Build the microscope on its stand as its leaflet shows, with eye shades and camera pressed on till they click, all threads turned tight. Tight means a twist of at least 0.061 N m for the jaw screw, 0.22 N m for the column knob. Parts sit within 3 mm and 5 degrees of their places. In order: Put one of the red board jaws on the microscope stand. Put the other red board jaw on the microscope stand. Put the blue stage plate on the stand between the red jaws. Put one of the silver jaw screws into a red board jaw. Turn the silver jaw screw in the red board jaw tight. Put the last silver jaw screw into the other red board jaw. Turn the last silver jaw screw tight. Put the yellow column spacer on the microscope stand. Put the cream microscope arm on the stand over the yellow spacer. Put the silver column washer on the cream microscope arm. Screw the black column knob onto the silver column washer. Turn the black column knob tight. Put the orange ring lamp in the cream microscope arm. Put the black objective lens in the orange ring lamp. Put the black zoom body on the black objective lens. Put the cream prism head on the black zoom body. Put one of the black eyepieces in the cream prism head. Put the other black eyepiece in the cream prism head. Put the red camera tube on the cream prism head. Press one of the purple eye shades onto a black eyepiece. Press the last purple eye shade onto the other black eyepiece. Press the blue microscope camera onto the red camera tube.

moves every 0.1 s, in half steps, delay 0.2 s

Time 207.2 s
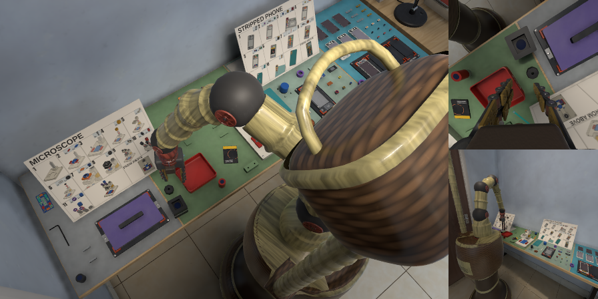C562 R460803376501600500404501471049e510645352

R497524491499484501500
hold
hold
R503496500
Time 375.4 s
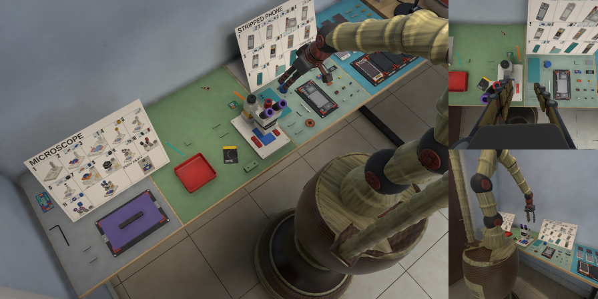C562 R566744452481595524585503553051e617614361

R513510546481576512500
R513512543481576509500
R513514543481578509500
R513516543483578508500
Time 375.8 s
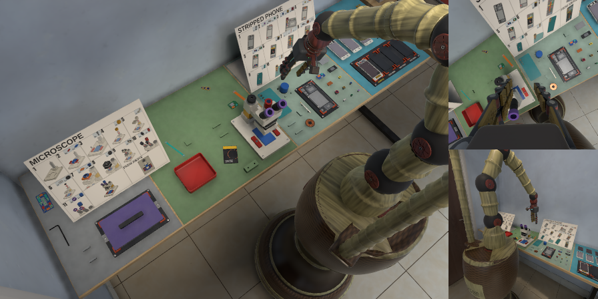C562 R568747460485597520599514507051e614615369

R512518544486578508500
R512520544486578508500
R512522541486578505500
R512526541486578505500
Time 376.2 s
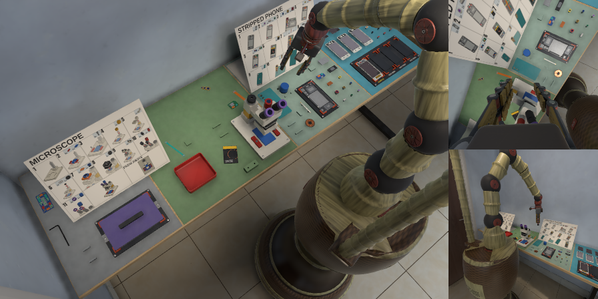C562 R570751469489598516586517452051e610618380

R512530541487578504500
R512536541489578503500
R512538541490576501500
R512546541490576501500
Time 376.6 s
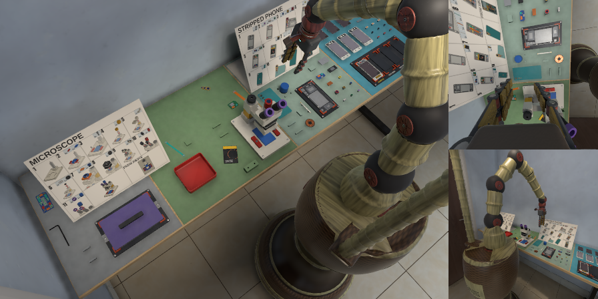C562 R573757479493599510547512412051e607622392

R512554541492578500500
R512568541490576498500
R509580538493572498500
R508596534494564497500
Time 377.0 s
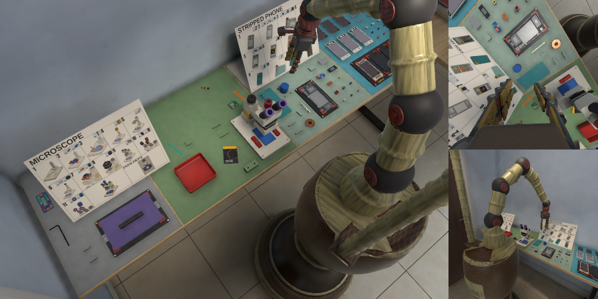C562 R575770489497600504487503401051e603632410

R508606526497556497500
R505610517499540499500
R504604510500524500500
R503582503501512499500
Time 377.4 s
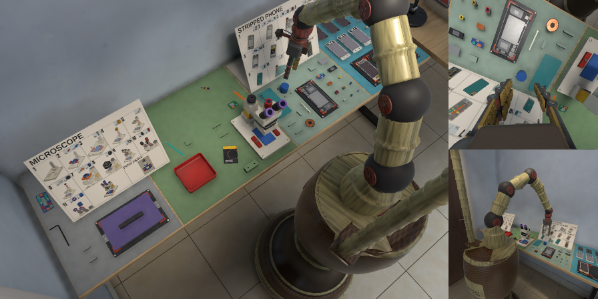C562 R577792495500600500450500413051e599646425

R501556499501506499500
R499524499
R500506497
hold
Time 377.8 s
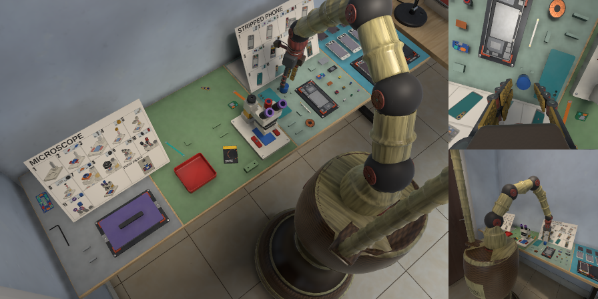C562 R577806496500600499445500417051e597655431

hold
hold
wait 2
R499494496
hold
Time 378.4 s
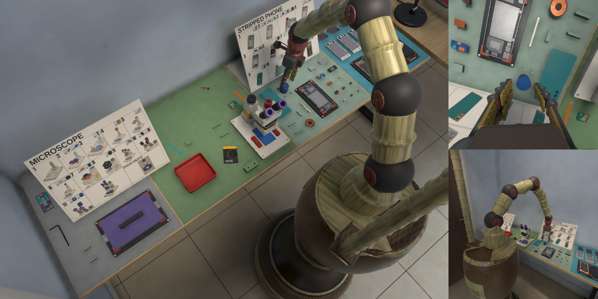C562 R577806496500600500445500417051e597655431

hold
hold
R502516496
R502534496
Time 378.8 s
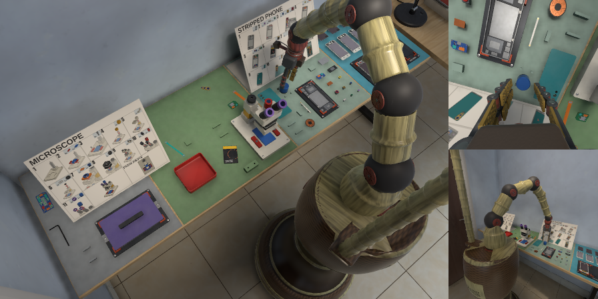C562 R577806496500600500445500417051e597655431

R502544496
R500534500
R500518497
hold
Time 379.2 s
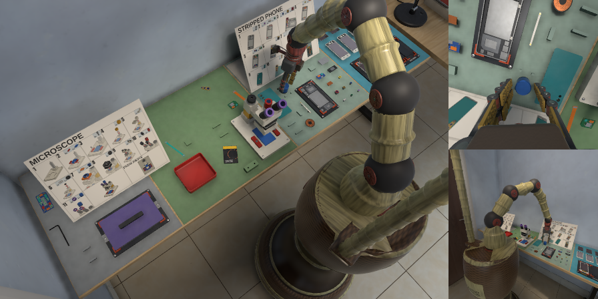C562 R577814496500600500445500417051e596660434

R500496497
hold
R500498497501500501460
R500496497500500500460
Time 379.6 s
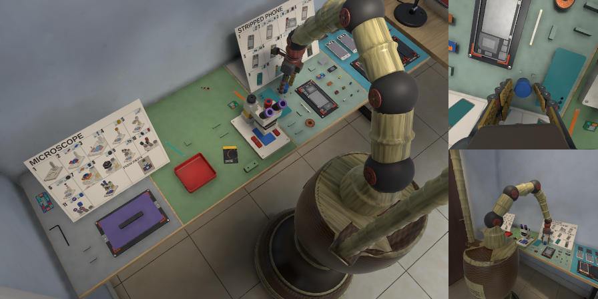C562 R577814496500600500445500417051e596660435

R500496497500500500460
hold
hold
R501496499500500500460
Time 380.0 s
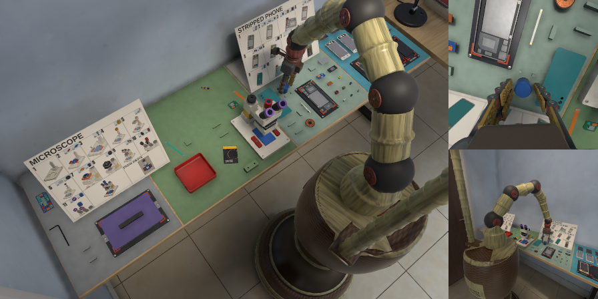C562 R577814496500600500445500417046e596660435

R501496499500500500462
hold
hold
hold
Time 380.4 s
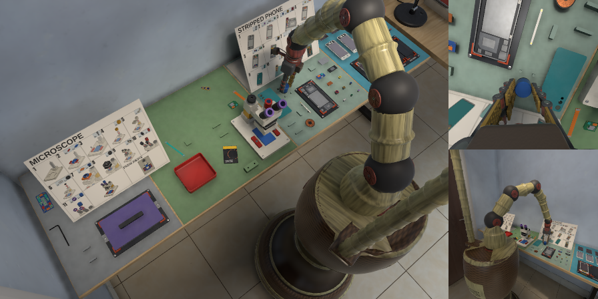C562 R577815496500600500445500417036e596661435

hold
hold
R499470496
R497440494500498500500
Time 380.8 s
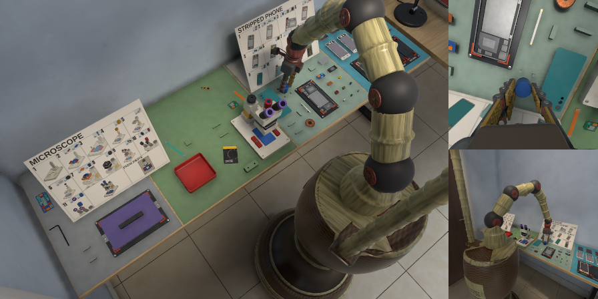C562 R577815496500600500445500417036e596661435

R495404491500494500500
R492386480499490499500
R485376470497482497500
R477380458494474497500
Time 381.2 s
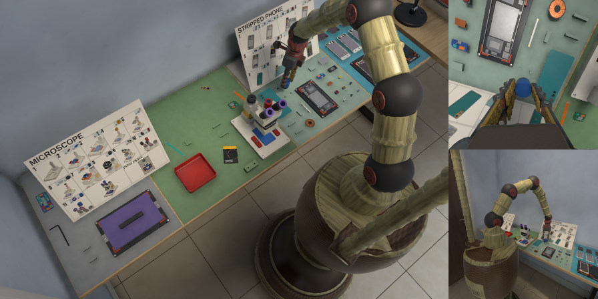C562 R576802495500600500447500415036e597654430

R467390445492466497500
R462400431490458496500e489446445
R455410421487450495500e483450444
R450416413487446495500
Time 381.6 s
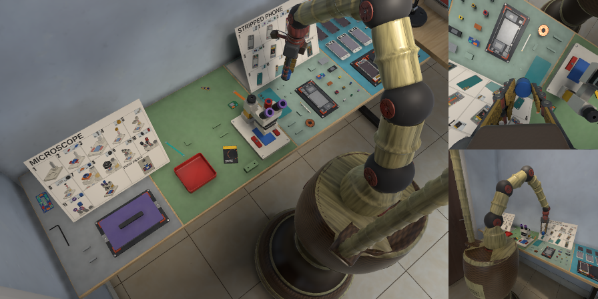C562 R571779486502600498465498406036e598639416

R447430404486442497500
R446434400484440498500
R444440398482438501500
R444442398482438501500
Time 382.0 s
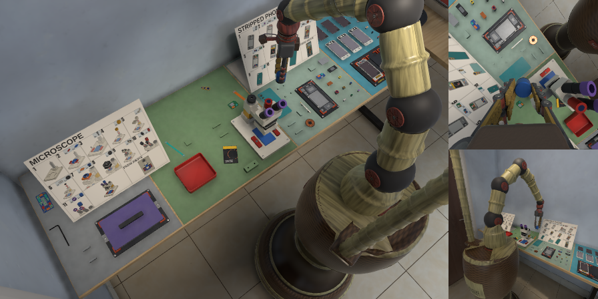C562 R560761466508599491508490401036e595627400

R444444401480438502500
R450452407482442501500
R466480427484458501500
R484506452490476501500
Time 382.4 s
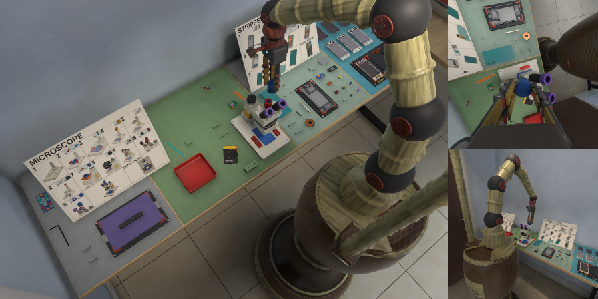C562 R549751449513598485544481412036e593623391

R496512476494490503500
hold
hold
hold
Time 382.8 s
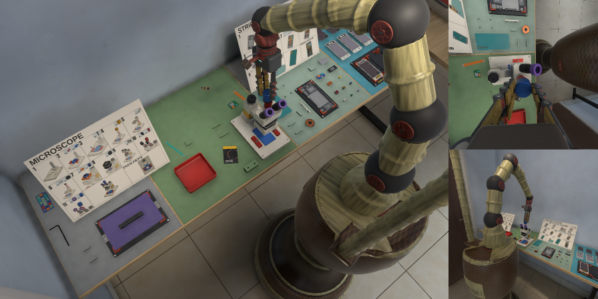C562 R546752440515597481557476422036e591622387

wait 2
R503498500
hold
R503498500
R503498500
hold
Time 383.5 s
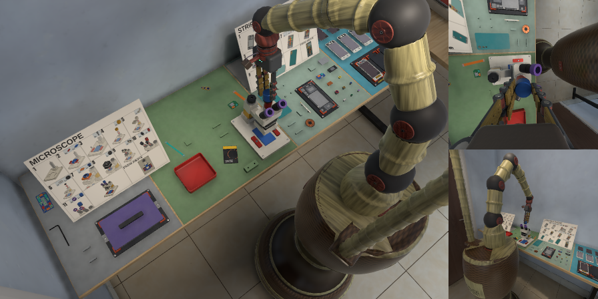C562 R546752440514597481557476422036e591622387

hold
R503502500
R506508500
R506508500
R506504500
R504500499
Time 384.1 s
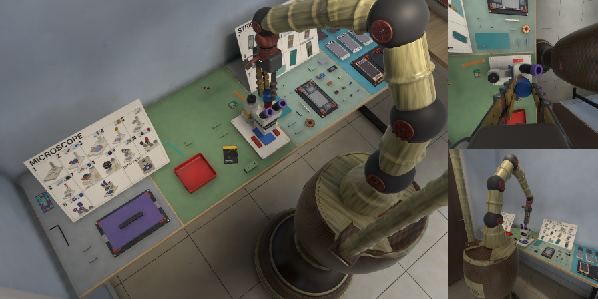C562 R546754440515597481557476422036e591623388

R504500496
hold
R504498496501500501500
R504498496504500504500
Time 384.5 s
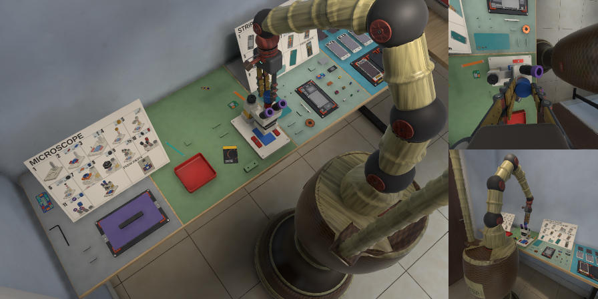C562 R547754440515597481557476422036e591623388

R504498496506500506500
R504496496507500504500
R504496496507500504500
R504498496508500506500
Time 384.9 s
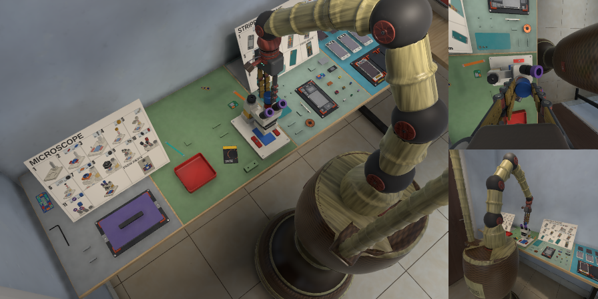C562 R547755439512598484558480421036e593621386

R506498497508498506500
R506498497508498506500
R504498496510500507500
R504498496510502507500
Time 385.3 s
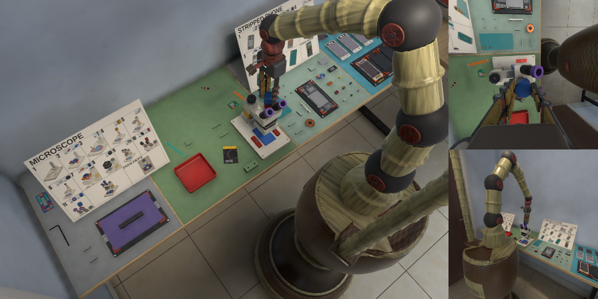C562 R548755439508599490559487421036e596620382

R504498496510500507500
R503498497510500507500
R503500497510500507500
R504498499506500506500
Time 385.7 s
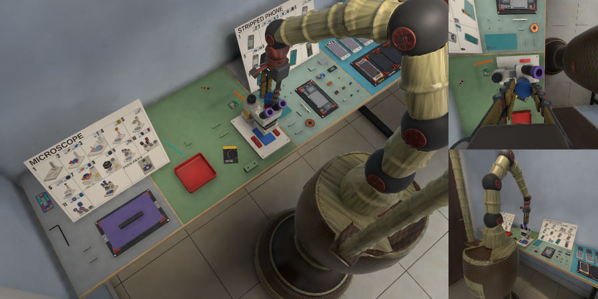C562 R548755438503600497560496420036e599618378

hold
hold
hold
R503502500
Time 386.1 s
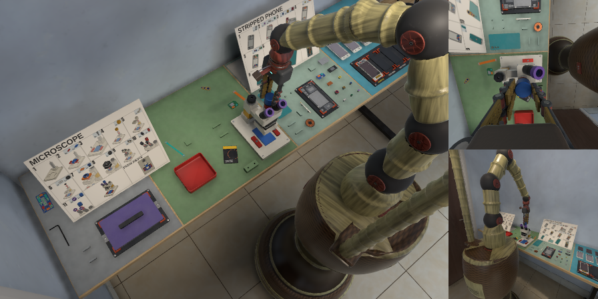C562 R548755438500600500560500420036e600617377

R503506500
R501508499
R501514499
R503518500
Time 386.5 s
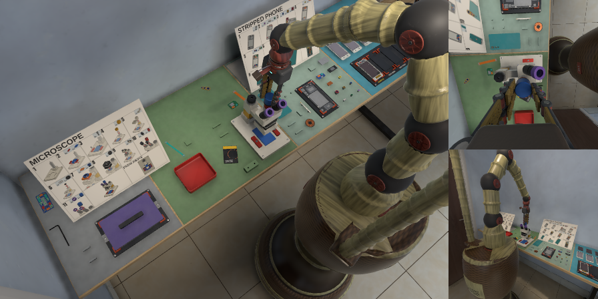C562 R548755438500600500560500420036e600618377

R503520500
hold
hold
R504520499
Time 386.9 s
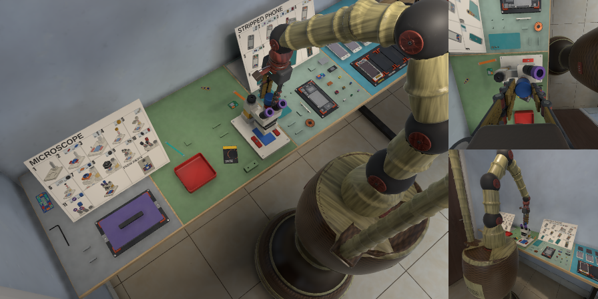C562 R548756438500600500560500420036e599618378

R504522499
R504524499
R504526499
hold
hold
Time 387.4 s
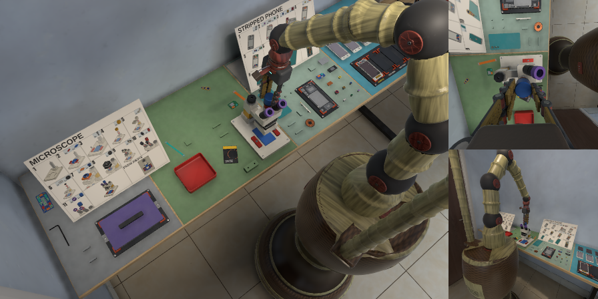C562 R548756438500600500560500420036e599618378

R504520499
R504512499
R504506499
R504502499
R504498499
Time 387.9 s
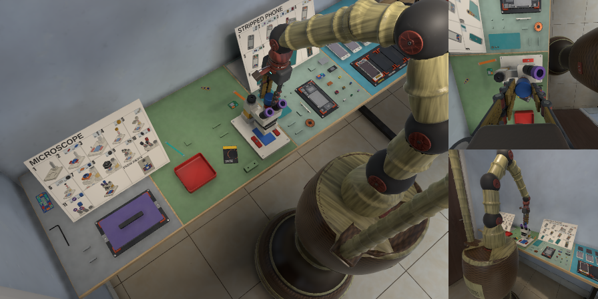C562 R548756438500600500560500420036e599618378

R504494499
R504492499
R504490499
hold
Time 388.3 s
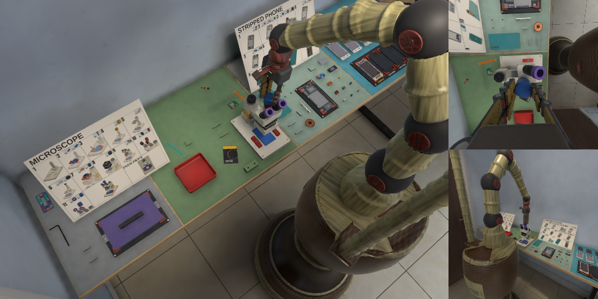C562 R548756438500600500560500420036e600618377

hold
R503496500
hold
hold
hold
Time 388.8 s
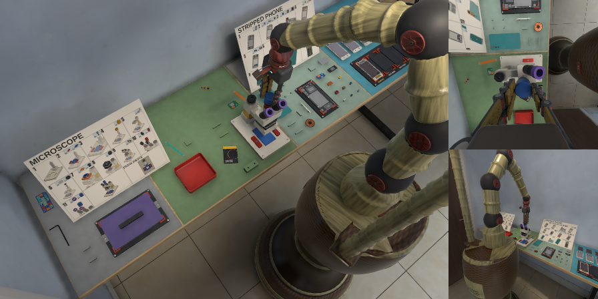C562 R548755438500600500560500420036e600617376

hold
R504496499
hold
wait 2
R503498500
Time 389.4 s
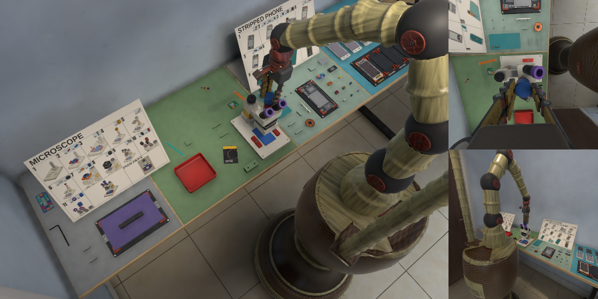C562 R548755438500600500560500420036e601617376

R503500500501500499500
R503502500
hold
R503500500
R503500500
hold
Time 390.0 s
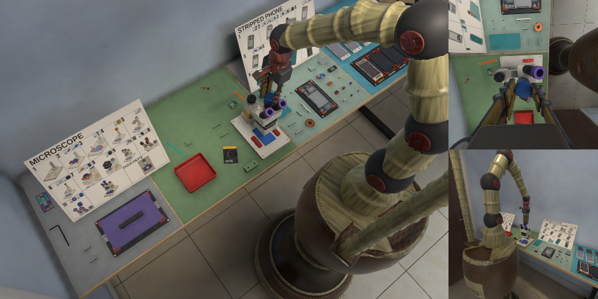C562 R548755438500600501560500420036e600617376

hold
hold
R504498499500500500511
hold
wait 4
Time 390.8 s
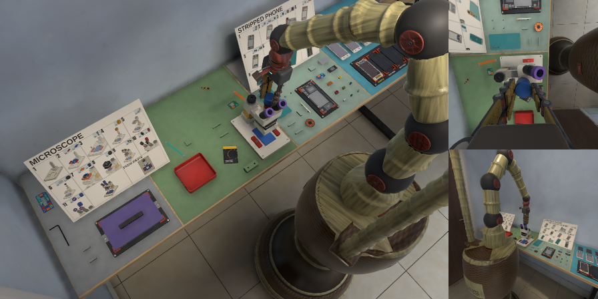C562 R548756438500600501560500420037e600618377

hold
hold
hold
hold
R503472497
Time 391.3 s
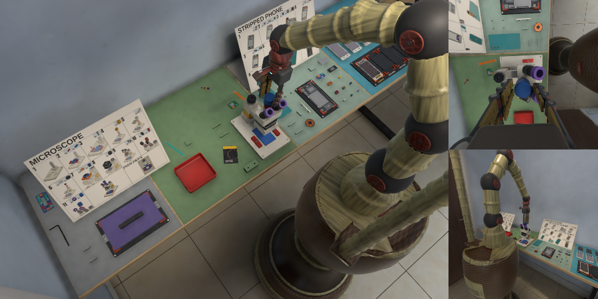C562 R548756438500600501560500420047e600618377

R506444494
R516422479
R532416461
R541416447
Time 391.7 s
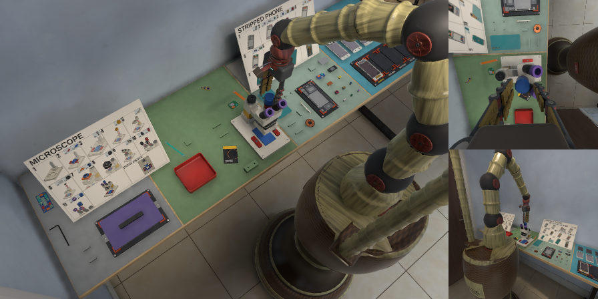C562 R549747436500600501560500420047e605615371

R542422443
R536440451
R526458467
R515478483
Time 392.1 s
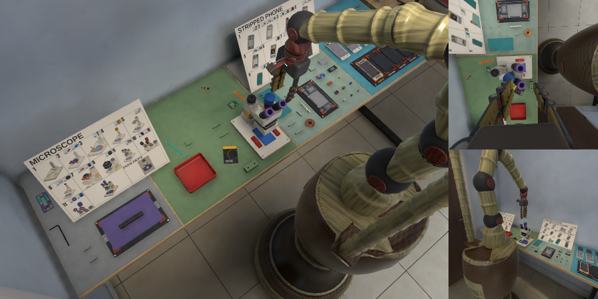C562 R557731426500600502560502420047e618611356

hold
hold
hold
hold
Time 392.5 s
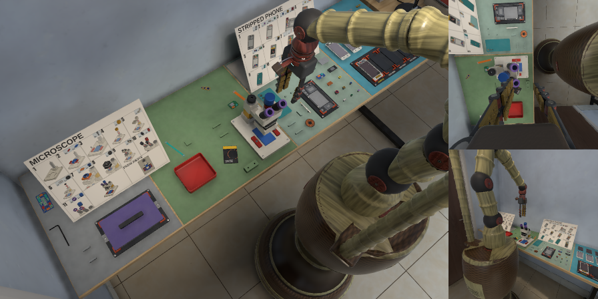C562 R558729424500600501560500420047e620611353

hold
hold
hold
hold
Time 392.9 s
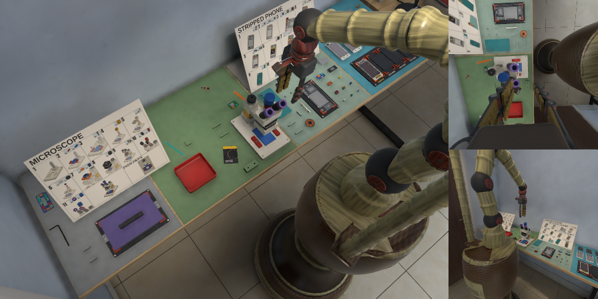C562 R559729424500600501560500420047e620610353

hold
hold
hold
hold
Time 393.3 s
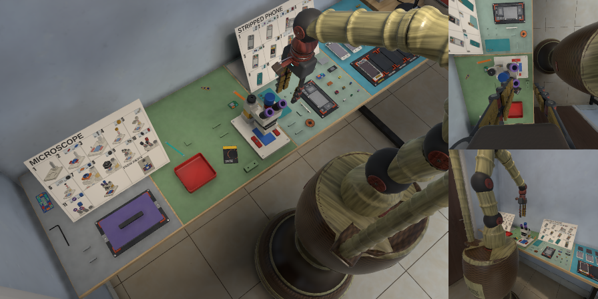C562 R559729424500600501560500420047e620610353

hold
hold
hold
hold
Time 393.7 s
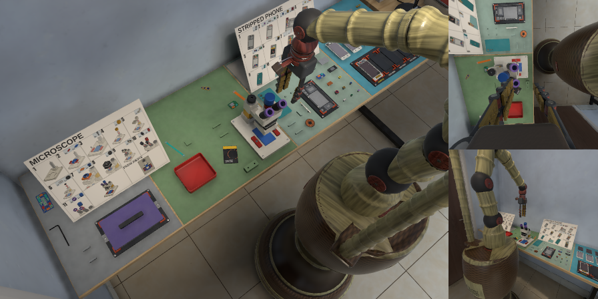C562 R559729424500600501560500420047e620610353

done
